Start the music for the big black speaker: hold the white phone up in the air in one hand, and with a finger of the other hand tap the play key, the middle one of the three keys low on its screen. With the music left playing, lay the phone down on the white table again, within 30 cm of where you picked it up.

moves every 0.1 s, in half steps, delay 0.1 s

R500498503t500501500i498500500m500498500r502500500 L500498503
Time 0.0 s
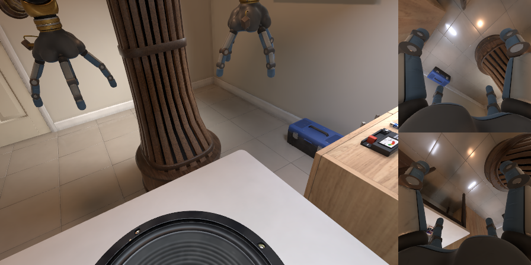C535 R396563412500600500587500549195t500390679i609500679m500609679r391500679e326498489 L533560436500600500413500451195t500610679i610500679m500390679r390500679e455495504

Rt500507501i491500502m500491502r509500502
Rt500533509i479500506m500479506r521500506
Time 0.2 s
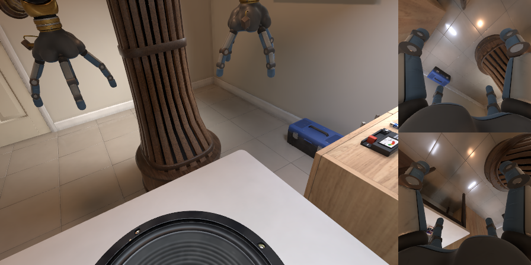C535 R396563412500600500587500549195t500391679i608500679m500608679r392500679e326498489 L533560436500600500413500451195t500610679i610500679m500390679r390500679e455495504

Rt500533508i479500505m500479505r521500505
Rt500534505i478500504m500478504r522500504
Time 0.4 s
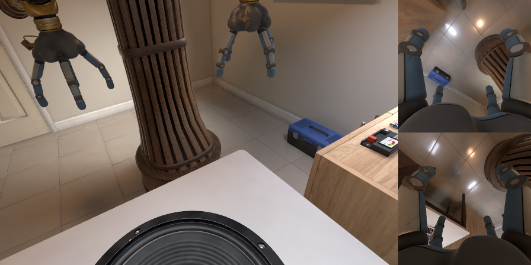C535 R396563412500600500587500549164t500412685i595500683m500595683r405500683e326498489 L533560436500600500413500451195t500610679i610500679m500390679r390500679e455495503

Rt500534500i479500502m500478502r521500502
Rt500534498i482500501m500478501r518500501
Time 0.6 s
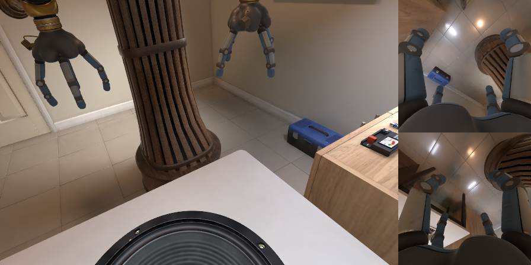C535 R396563412500600500587500549130t500432688i582500685m500582685r418500685e326498489 L533560436500600500413500451195t500610679i610500679m500390679r390500679e455495503

Rt500533494i487500499m500478499r513500499
Rt500524492i491500498m500479498r509500498
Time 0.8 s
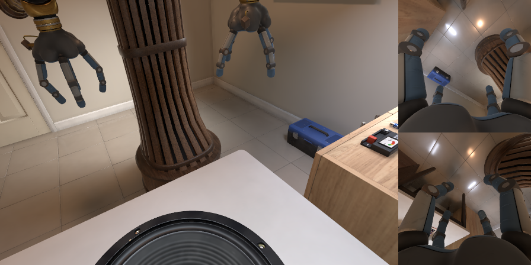C535 R396563412500600500587500549092t500456686i571500686m500568686r429500686e326498489 L533560436500600500413500451195t500610679i610500679m500390679r390500679e455495503

Rt500514494i493500498m500479497r507500498
Ri493500498m500479496r507500498
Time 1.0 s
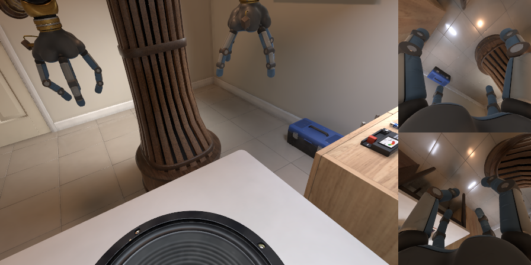C535 R396563412500600500587500549063t500472681i565500684m500555684r435500684e326498489 L533560436500600500413500451195t500610679i610500679m500390679r390500679e455495503

Ri493500497m500480494r507500497
Ri493500497m500480493r507500497
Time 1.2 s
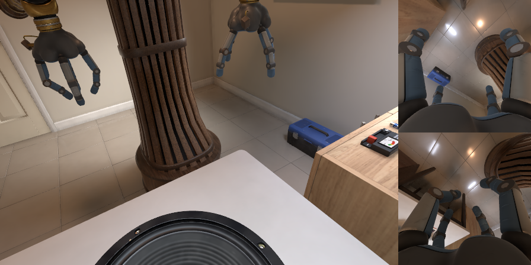C535 R396563412500600500587500549047t500475679i561500683m500542682r439500683e326498489 L533560436500600500413500451195t500610679i610500679m500390679r390500679e455495503

Ri494500497m500481492r506500497
Ri496500498m500482491r504500498
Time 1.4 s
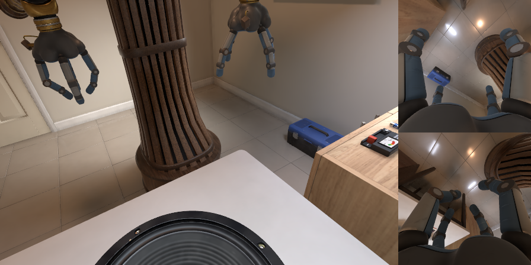C535 R396563412500600500587500549035t500475679i556500681m500529677r444500681e326498489 L533560436500600500413500451195t500610679i610500679m500390679r390500679e455495503

Rm500482490
R501496506m500483489
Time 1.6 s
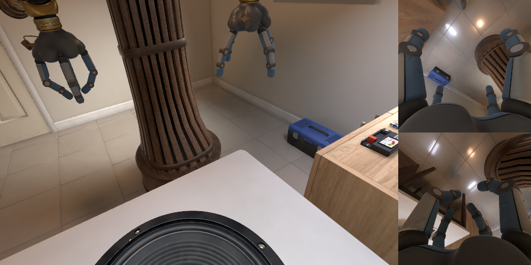C535 R396563412500600500587500549023t500475679i553500679m500518671r447500679e326498489 L533560436500600500413500451195t500610679i610500679m500390679r390500679e455495503

Rm500484489
Ri499500500m500485488r501500500
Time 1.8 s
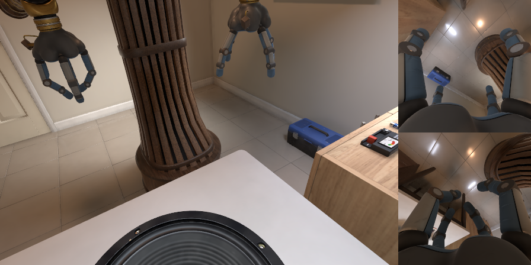C535 R396563412500600500587500549012t500475679i553500679m500507665r447500679e326498489 L533560436500600500413500451195t500610679i610500679m500390679r390500679e455495503

Rm500486487
Rm500487486
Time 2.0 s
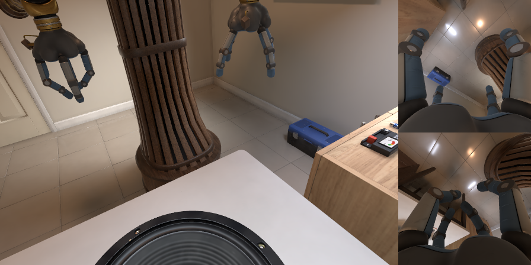C535 R396563412500600500587500549003t500475679i553500679m500498657r447500679e326498489 L533560436500600500413500451195t500610679i610500679m500390679r390500679e455495504

R502498504498500499500m500488486
R504500505494498495500m500489485
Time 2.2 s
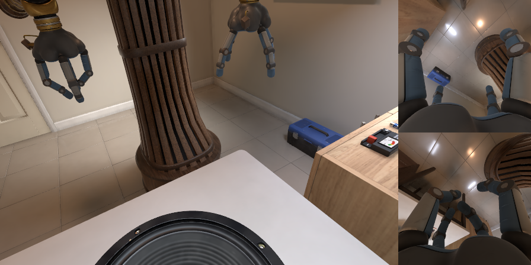C535 R396563412500600500587500549000t500475679i552500679m500490648r448500679e326498489 L533560436500600500413500451195t500610679i610500679m500390679r390500679e455495504

R504502508486494489500m500490485
R509504512476490479500m500491484
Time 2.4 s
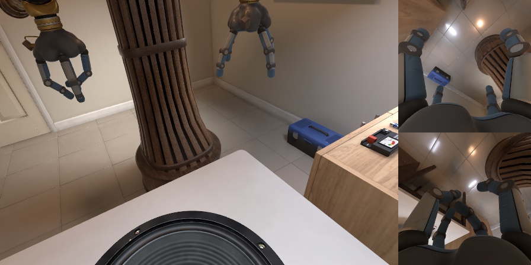C535 R397563413503600497586499550000t500475679i552500679m500483639r448500679e326498491 L533560436500600500413500451195t500610679i610500679m500390679r390500679e455495504

R513506515466486472500m500492484
R519508515457486467500m500495487
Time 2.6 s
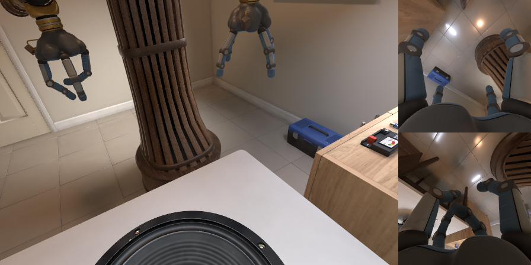C535 R398564413512598487584497554000t500475679i552500679m500477629r448500679e323496499 L533560436500600500413500451195t500610679i610500679m500390679r390500679e455495503

R524510511452486468500m500498490
R533514503448490473500m500500492
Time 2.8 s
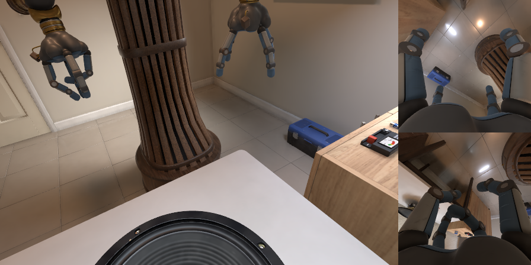C535 R401565414524593472580497559000t500475679i552500679m500474621r448500679e320493512 L533560436500600500413500451195t500610679i610500679m500390679r390500679e455495503

R542516494445494476500m500500494
R556516483443498482500
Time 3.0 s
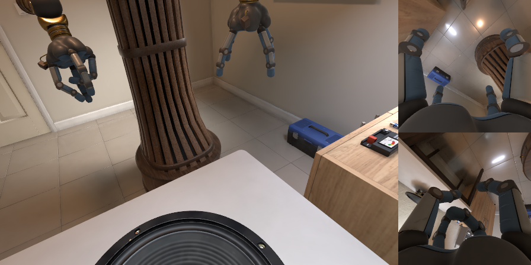C535 R405566413533583456578502562000t500475679i552500679m500474616r448500679e320491524 L533560436500600500413500451195t500610679i610500679m500390679r390500679e455495503

R568516471443502489500
R575516462450504497500
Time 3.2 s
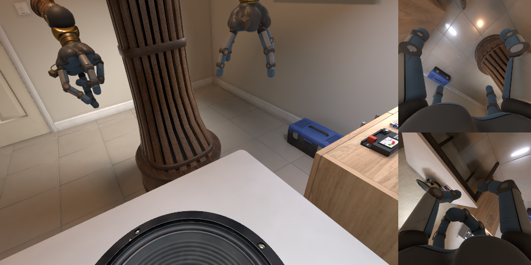C535 R412568409538570440578511561000t500475679i552500679m500474614r448500679e326493534 L533560436500600500413500451195t500610679i610500679m500390679r390500679e455495503

R574514456459508504500
R571512451464510508500e630568521
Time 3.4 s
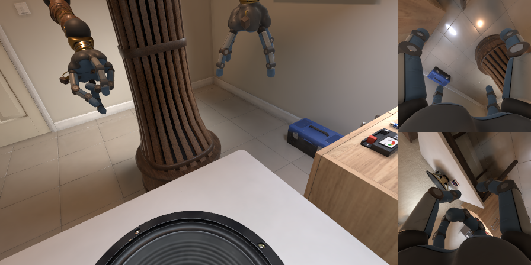C535 R420569404536559428579521557000t500475679i552500679m500474614r448500679e338501541 L533560436500600500413500451195t500610679i610500679m500390679r390500679e455495503

R569508447469510511500e614558497
R567508446473508515500e601552480
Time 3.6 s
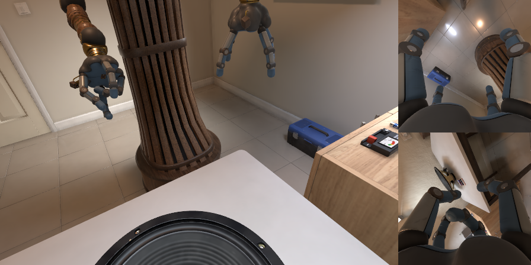C535 R427571398531550419580531551000t500475679i552500679m500474614r448500679e352508543 L533560436500600500413500451195t500610679i610500679m500390679r390500679e455495503

R567506443478508516500e597548469
R574506433479508521500e607548453
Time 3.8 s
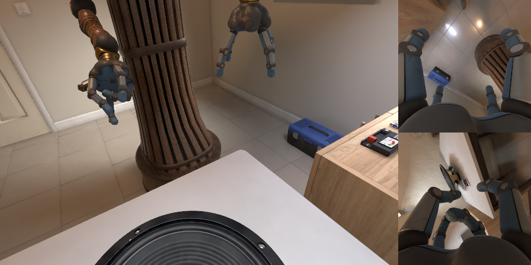C535 R434571391526544414580540545000t500475679i552500679m500474614r448500679e364514541 L533560436500600500413500451195t500610679i610500679m500390679r390500679e455495503

R585504419480508530500e614546431
R589500407485506536500
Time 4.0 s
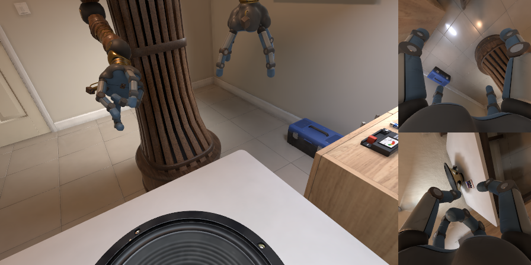C535 R442572383520539410577551539000t500475679i552500679m500474614r448500679e375519536 L533560436500600500413500451195t500610679i610500679m500390679r390500679e454495503

R587496403488504541500
R584494403495496546500
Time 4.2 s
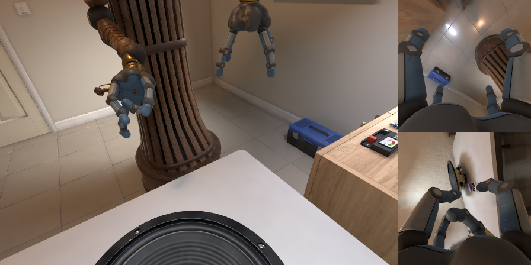C535 R452572372513536408569563535000t500475679i552500679m500474614r448500679e386524526 L533560436500600500413500451195t500610679i610500679m500390679r390500679e454495504

R582492404501490548500
R571488408509484547500
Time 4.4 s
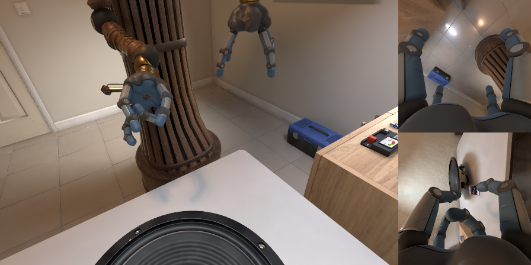C535 R460572360508537407556575535000t500475679i552500679m500474614r448500679e395526513 L533560436500600500413500451195t500610679i610500679m500390679r390500679e454495504

R559486417513480545500
R550484428514474541500
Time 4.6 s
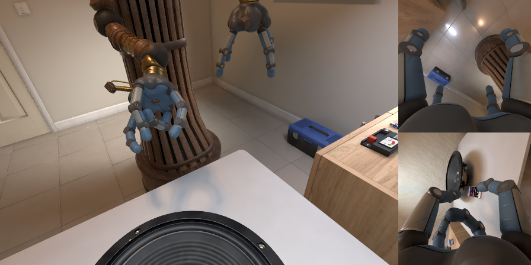C535 R468571350507541409539583541000t500475679i552500679m500474614r448500679e402527501 L533560436500600500413500451195t500610679i610500679m500390679r390500679e454495504

R538484438516470535500
R529482446515468529500e522490431
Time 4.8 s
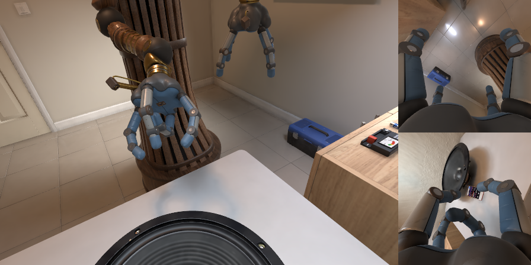C535 R473570342509547412522585548000t500475679i552500679m500474614r448500679e408526492 L533560436500600500413500451195t500610679i610500679m500390679r390500679e454495504

R521482453513464525500e506488434
R514480453513456525500e496486429
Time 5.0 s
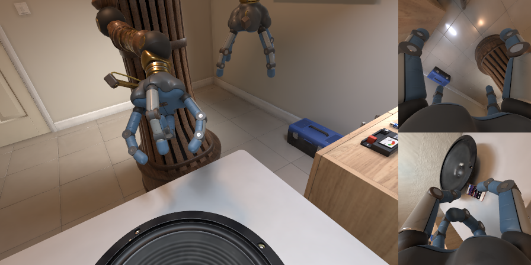C535 R476569337513553416509584554000t500475679i552500679m500474614r448500679e411525486 L533560436500600500413500451195t500610679i610500679m500390679r390500679e454495504

R510480457513454523500e494484432
R505486476509468512500
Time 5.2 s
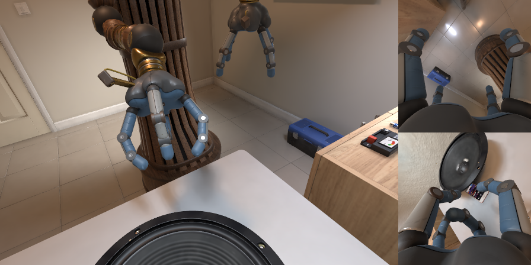C535 R477567331521558422491581558000t500475679i552500679m500474614r448500679e411523479 L533560436500600500413500451195t500610679i610500679m500390679r390500679e454495504

R505490491505482504500
R504490495502488501500
